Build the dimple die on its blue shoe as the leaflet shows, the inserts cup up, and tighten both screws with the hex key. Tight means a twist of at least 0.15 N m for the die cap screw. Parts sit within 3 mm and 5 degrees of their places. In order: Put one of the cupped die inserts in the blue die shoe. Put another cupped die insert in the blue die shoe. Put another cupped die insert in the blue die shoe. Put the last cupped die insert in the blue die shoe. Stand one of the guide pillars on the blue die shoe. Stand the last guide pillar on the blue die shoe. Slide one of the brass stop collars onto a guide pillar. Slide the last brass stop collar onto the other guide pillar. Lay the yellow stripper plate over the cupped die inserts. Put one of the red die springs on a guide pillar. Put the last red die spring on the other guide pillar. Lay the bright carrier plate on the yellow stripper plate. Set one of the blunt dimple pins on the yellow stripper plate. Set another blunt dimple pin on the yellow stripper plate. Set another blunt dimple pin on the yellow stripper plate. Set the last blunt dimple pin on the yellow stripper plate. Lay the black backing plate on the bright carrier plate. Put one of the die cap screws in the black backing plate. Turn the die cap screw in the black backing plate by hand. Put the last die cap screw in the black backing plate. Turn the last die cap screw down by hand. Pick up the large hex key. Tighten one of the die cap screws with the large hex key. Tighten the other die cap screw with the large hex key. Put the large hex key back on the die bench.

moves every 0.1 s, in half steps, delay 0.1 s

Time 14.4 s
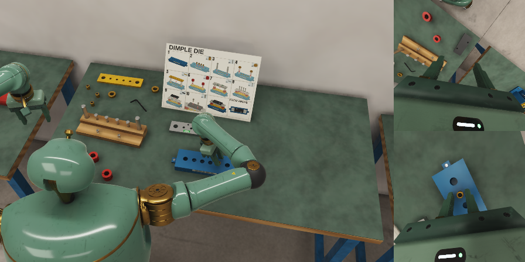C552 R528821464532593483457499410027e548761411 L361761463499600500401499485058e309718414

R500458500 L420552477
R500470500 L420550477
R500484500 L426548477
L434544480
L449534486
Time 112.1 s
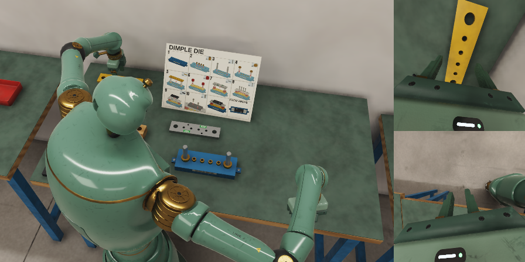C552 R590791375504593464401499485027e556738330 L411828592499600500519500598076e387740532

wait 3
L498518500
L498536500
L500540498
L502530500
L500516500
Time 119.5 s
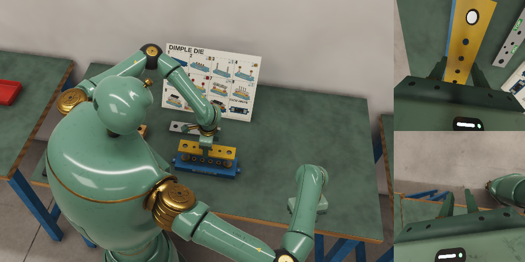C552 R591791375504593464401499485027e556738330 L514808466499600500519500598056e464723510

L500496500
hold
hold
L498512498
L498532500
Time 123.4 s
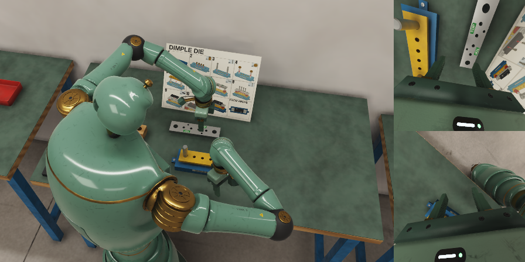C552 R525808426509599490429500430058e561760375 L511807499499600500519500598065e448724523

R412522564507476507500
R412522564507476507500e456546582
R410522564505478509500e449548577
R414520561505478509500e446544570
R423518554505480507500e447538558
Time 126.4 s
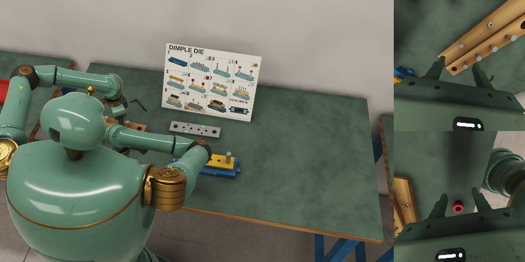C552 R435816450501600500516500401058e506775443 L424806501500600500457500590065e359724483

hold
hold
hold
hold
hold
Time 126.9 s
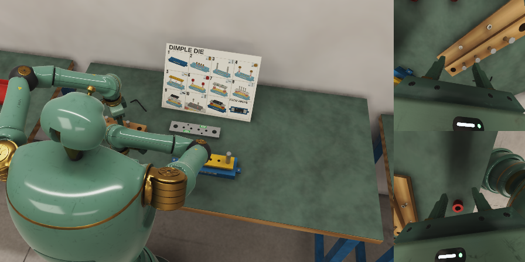C552 R436816450501600500516500401058e506775443 L424806501500600500457500590065e359724483

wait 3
R471508503500490500500
R441516507500480500500
R418522509500472498500e417524502
R414522510500470500500e412526496
R429518508500474500500e426520491
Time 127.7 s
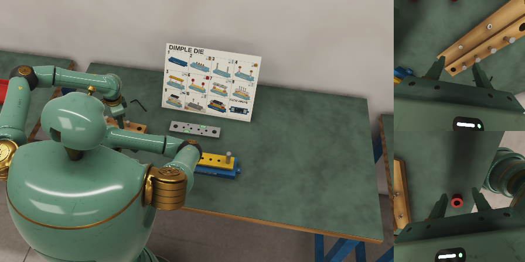C552 R423820452502600500531499405058e491779443 L424807501500600500457500590065e359724483

R449514506502482500500
R473506503
R490502499
R498500500500500502500
hold
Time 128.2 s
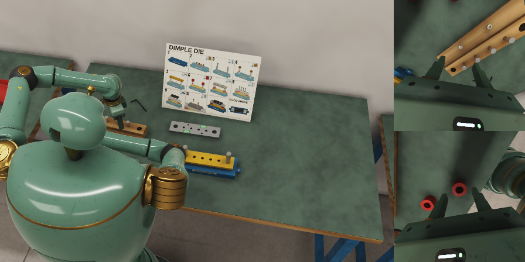C552 R414823453502600500541499409058e483781442 L424806501500600500457500590065e359724483

hold
hold
hold
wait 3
R500522498500498500500
R500544498
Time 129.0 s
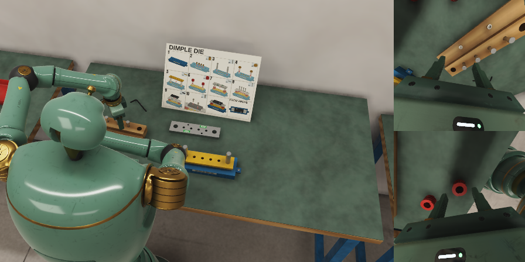C552 R414824453501600500542499409058e484782441 L424806501500600500457500590065e359724483

R500550498
R500542500
R500526500502500500500
hold
hold
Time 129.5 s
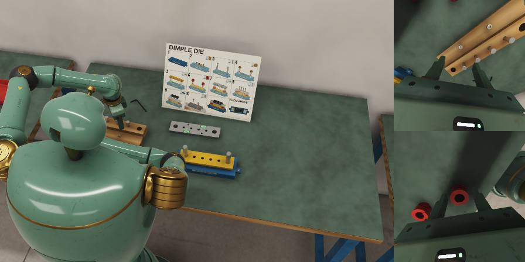C552 R414833453502600500542500409058e483787437 L424806501500600500457500590065e359724483

R500498500500500500460
R500498500500500500460
R500498500500500500460
R500500498500500500490
R500500498500500500490
R500498498500500500490
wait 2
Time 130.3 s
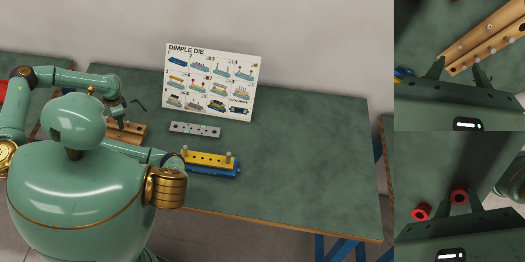C552 R414833453502600500542499409039e483787437 L424806501500600500457500590065e359724483

R500500500
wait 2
R506470501500498500500
R520444500500494500500e520476522
R550442504500482500500e548474522
R580456505500472500500e575478513
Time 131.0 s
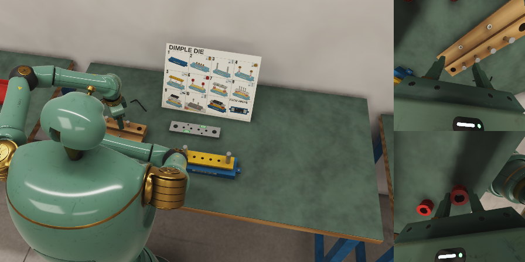C552 R419825454501600501547500412039e488783440 L424806501500600500457500590065e359724483

R600466508500466500500e592482503
R606472508498464498500e594484491
R606474508498464498500
R604476508500464498500
R606476508500462498500e589484466
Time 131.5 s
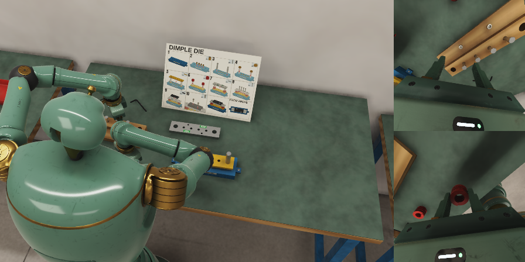C552 R445817456501600501573500431039e513779437 L424806501500600500457500590065e359724483

R606476508498462498500e583486457
R606476508498464500500e580484453
R606476510500464500500e576482448
R606476508500464498500e571482446
R606476508500462498500
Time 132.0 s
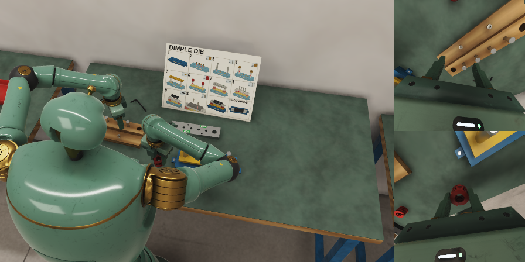C552 R476811458501600500592499462039e533775423 L424806501500600500457500590065e359724483

R606476508500462500500
R606476508500464500500
R606476508500464498500e545482445
R604476508500464498500e536484448
R604476508500464498500e530484451
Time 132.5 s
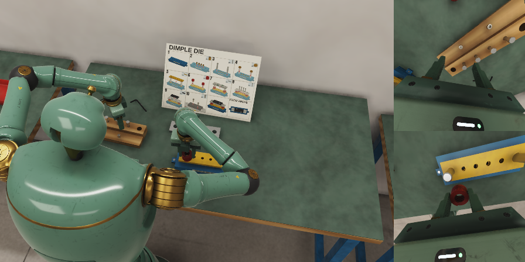C552 R501806460501600499600499492039e546770408 L424806501500600500457500590065e359724483

R604476508500464498500
R604476508500464500500
R604476510500464500500e524474467
R598478509500466498500e521474472
R588482506500470498500e512486479
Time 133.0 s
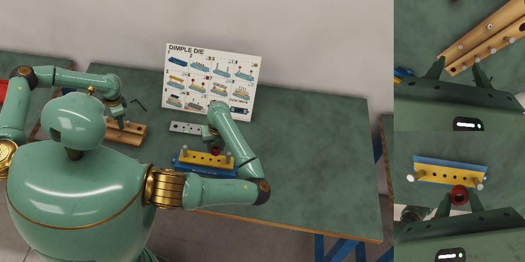C552 R528800462500600499597500524039e553765398 L424806501500600500457500590065e359724483

R558500503500478498500e500506486
R530518501500488498500e493518491
R510518501
hold
hold
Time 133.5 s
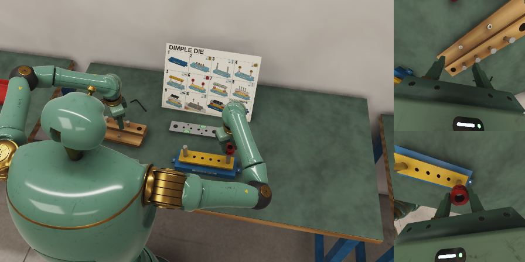C552 R536802463501600498594500534039e552767396 L424806501500600500457500590065e359724483

hold
hold
hold
R498500500
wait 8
R498506498
R498512496
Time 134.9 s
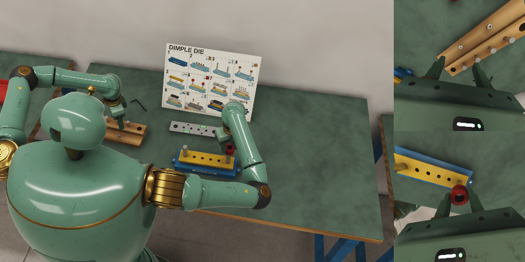C552 R536803463501600498594500534039e552767396 L424806501500600500457500590065e359724483

R498514496
R500510498
R500510498
R500510500
hold
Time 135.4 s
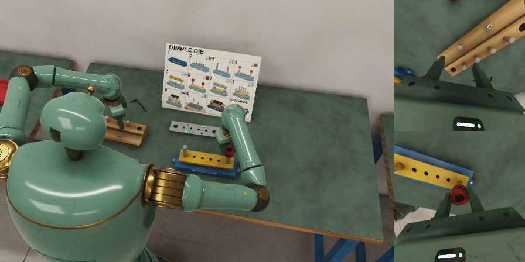C552 R536806462501600498594500534039e550770395 L424806501500600500457500590065e359724483

hold
hold
R500520498
R500544498
R498554498
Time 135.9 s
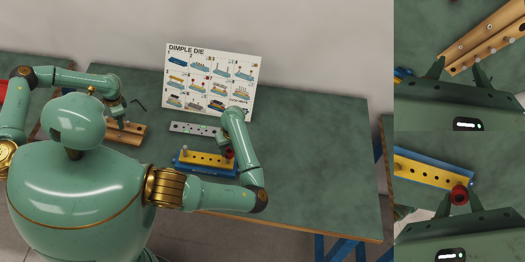C552 R536812462501600498594500534039e548773394 L424806501500600500457500590065e359724483

R498550500e470542495
R498540500500500500500
R500528498
R500512498
hold
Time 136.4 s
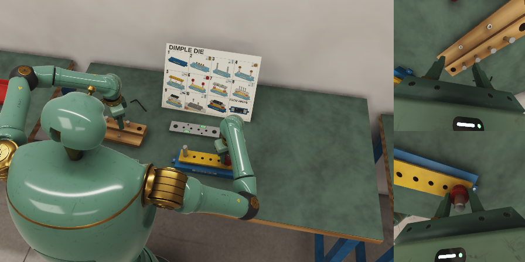C552 R536820462501600498594500534039e543780393 L424806501500600500457500590065e359724483

hold
R500500500500500500510
hold
hold
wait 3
R500470500 L482510482500500500493
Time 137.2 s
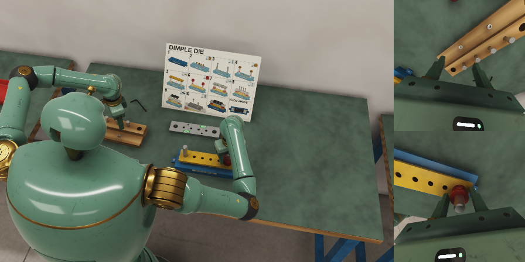C552 R536820462501600498594500534049e543781393 L424806501500600500457500590065e359724483

R500442500 L462522463
R498424498 L446530447500502500500
R498422498 L437534438
R500432498 L433538434
R500450498 L433538434500502500500
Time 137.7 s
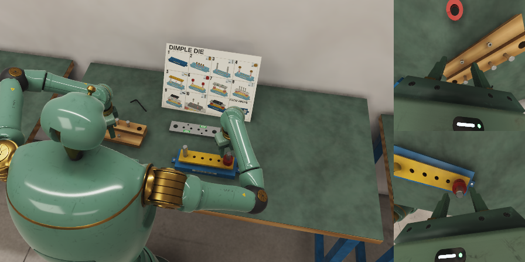C552 R536804462501600499594499534049e552767395 L412813490500600500458500591058e346726481

R500474498 L439536437
L444532443
L457524457
L469518470
L484510484
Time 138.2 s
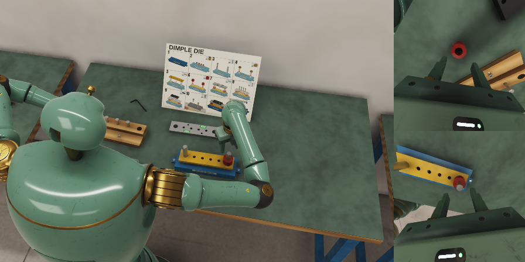C552 R536800462501600498594500534049e553764396 L398821476500600500459500591058e334730477

hold
hold
hold
hold
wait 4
L498522498498502500500
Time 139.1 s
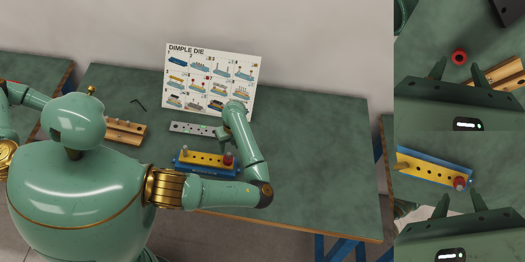C552 R536800462501600498594500534049e553764396 L396823475500600500459500591058e334730477

L498544498
L498550498
L498542500
L500524500
hold
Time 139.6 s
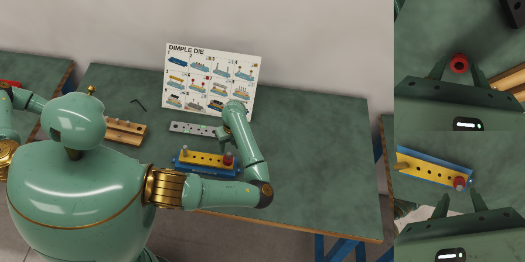C552 R536800462501600498594500534049e553764396 L396833475500600499460501592058e335738477

L500500498
L498500498500500500460
L498500498500500500460
L500498500500500500460
L500498500500500500490
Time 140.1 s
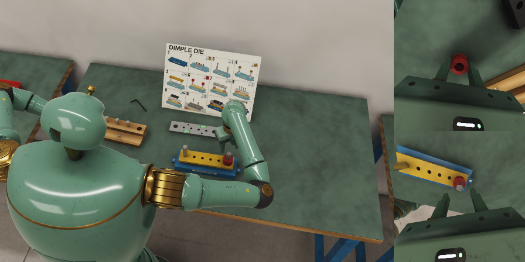C552 R536800462501600498594500534049e553764396 L396833475500600499460501592039e335738477

L500498500500500500490
L500498500500500500490
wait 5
R473492503 L508474499
R451486508e495498526 L520448498500502500500
R447486508e495498530 L538436498502504500500
R459488505e495496524 L551438498500504500500
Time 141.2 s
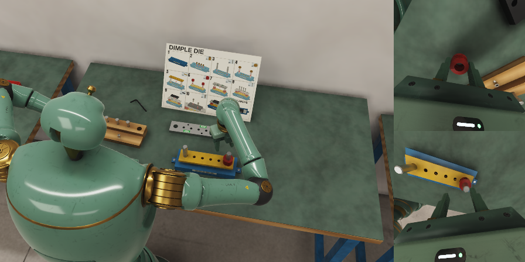C552 R528798464501600498594499534049e552764400 L400824475500600499461500592039e338732479

R477492503 L547448497500504500500
R492496501 L534462498
L516482498500502500500
R498500498
L500498500
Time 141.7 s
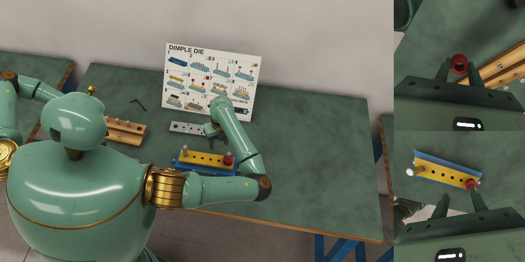C552 R525797464501600498594500534049e552763401 L408816474499600499463500593039e344727481

hold
B500499500
B501493492
B503481477
B504468461
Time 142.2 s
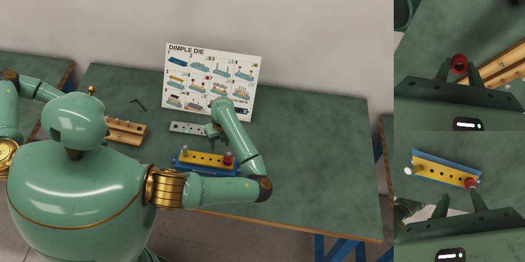C552 R533797459502600498596499530049e556764397 L416816475500600499467501595039e350727483

B505457448
L506498497500500502500 B506451440
B506449438
B506452441
B505458449
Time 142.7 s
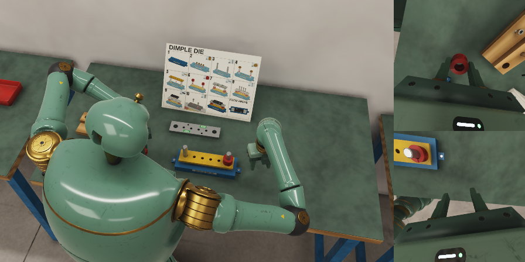C552 R570797434500600498599500511049e581764366 L458816471499600499486501599039e397727492

B504468461
B503482478
hold
hold
hold
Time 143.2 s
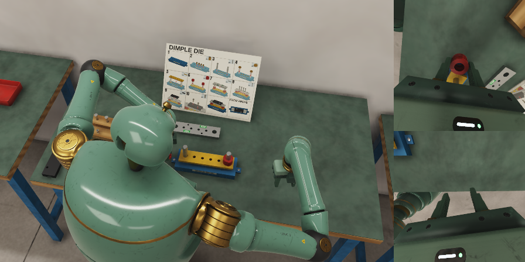C552 R582797422500600498600500503049e588764354 L473816468499600499494501600039e415727493

hold
hold
hold
hold
hold
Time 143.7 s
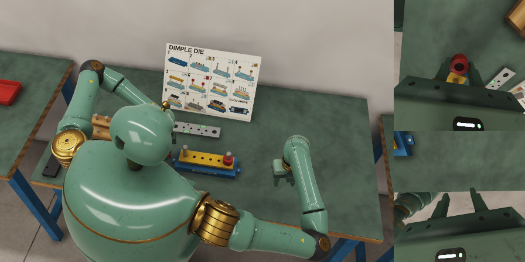C552 R582797422501600498600500503049e588764354 L473816468499600499494501600039e414727493

hold
hold
hold
hold
hold
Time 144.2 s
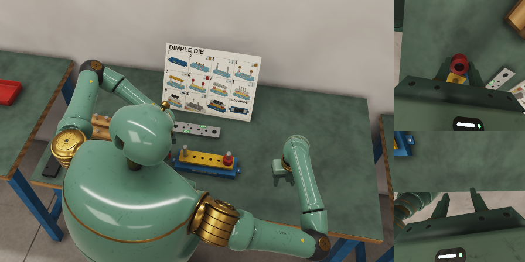C552 R582797422500600498600500503049e588764354 L473816468499600499494501600039e414727493

hold
L500466500
L504434500500502500500
L528422503500510500500
L556430506500520500500
L579446511500530500500
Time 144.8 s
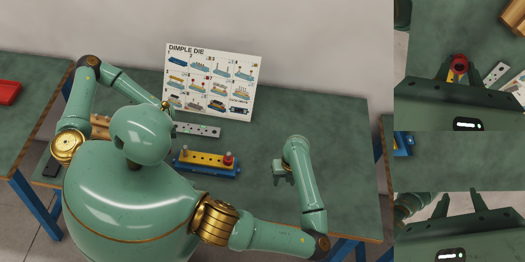C552 R582797422501600498600499503049e588764354 L479802468499600499501501600039e417718492

L587466514500532500500
L565496510500524500500
L536516504502514498500
L512518501
hold
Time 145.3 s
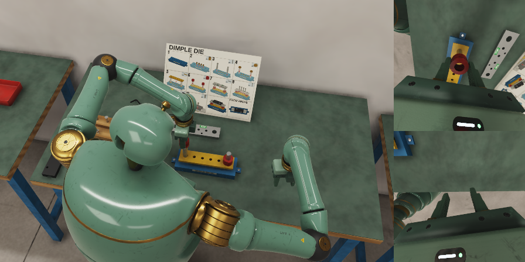C552 R582797422501600498600500503049e588764354 L493801470499600500519500598039e429719491

hold
hold
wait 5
L500506500500500502500
L498512498500500504500
L498514498
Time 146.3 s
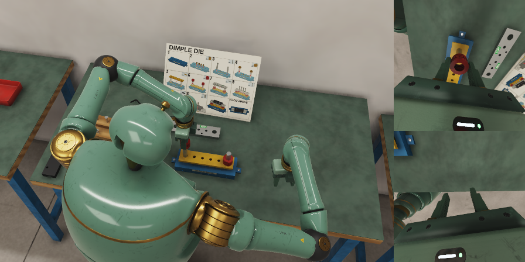C552 R582797422500600498600500503049e588764354 L493802471498600500519500598039e429720491

L500512498
L500510500
L500508500
hold
hold
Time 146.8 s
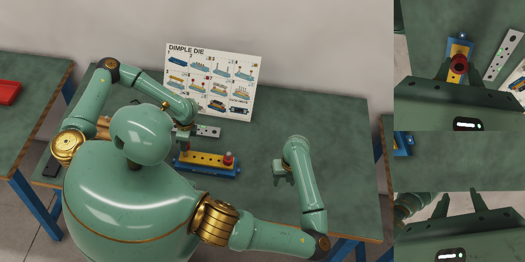C552 R582797422500600498600500503049e588764354 L493805470497600500519501598039e430722491

L498500498
hold
L498502500
L500520500
L500542500
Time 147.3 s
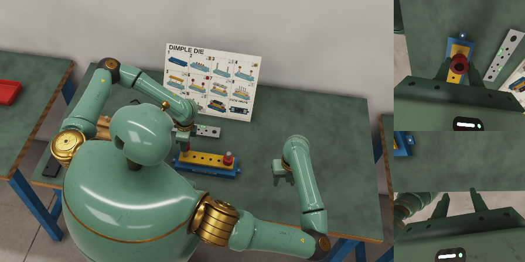C552 R582797422500600498600500503049e588764354 L493807470497600500519501598039e430723491

L500552498
L498550500
L498538500
L500526500
L500512498
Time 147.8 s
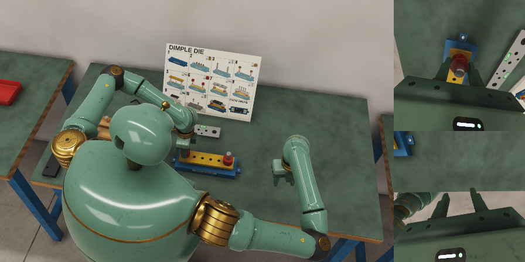C552 R582797422500600498600500503049e588764354 L493818470497600500519501598039e432732491

hold
hold
L498500500500500500510
hold
hold
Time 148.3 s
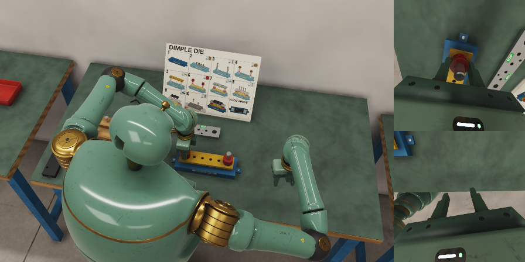C552 R582797422500600498600500503049e588764354 L493819470498600500519501598049e432732491

L500498500
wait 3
L500468498
L500436500
L503412510
L505412525500500502527
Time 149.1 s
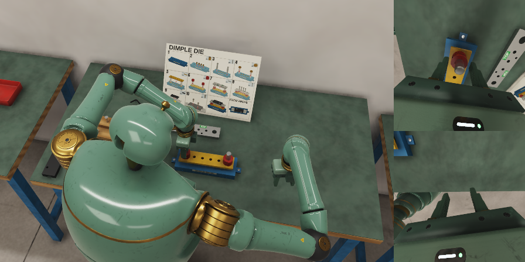C552 R582797422500600498600500503049e588764354 L493808471498600500519500598049e430724491

L511446558500500500500
L520490589
L521526601
L521544599
L520560589500500498500
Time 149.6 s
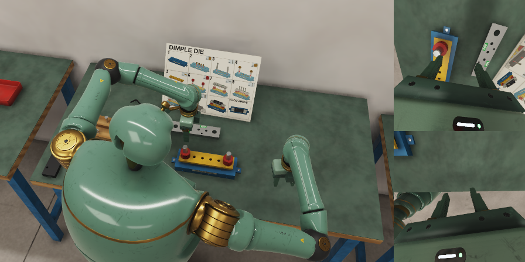C552 R582797422501600498600500503049e588764354 L498806492498600499519501598076e430727491

L519570581
L516576574
L513574566
L510558550
L508540533
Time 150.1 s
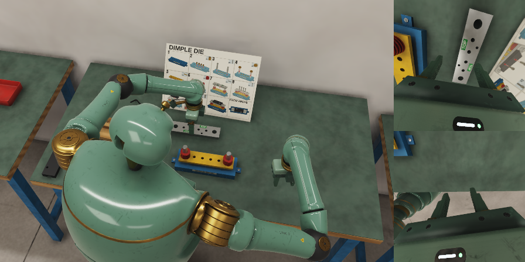C552 R582797422501600498600500503049e588764354 L502823509498600498519502598076e439743487

L504522517
L501510506502498498500
L500502500
hold
hold
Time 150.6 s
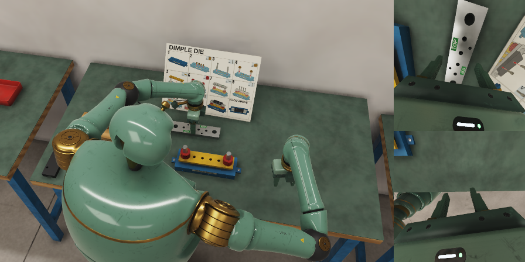C552 R582797422501600498600500503049e588764354 L503827512499600499518501598076e441746486

hold
hold
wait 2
L500514500
L500528500500502498500
L500532498
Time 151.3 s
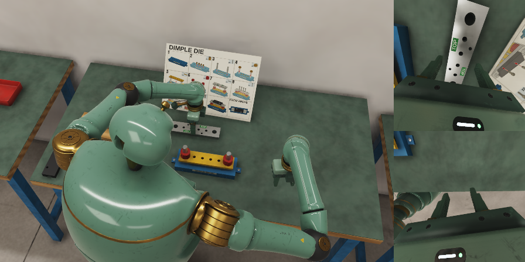C552 R582797422500600498600500503049e588764354 L503830512499600499519501598076e441748485

L500526500
L500522500
L500518500
L500512498
hold
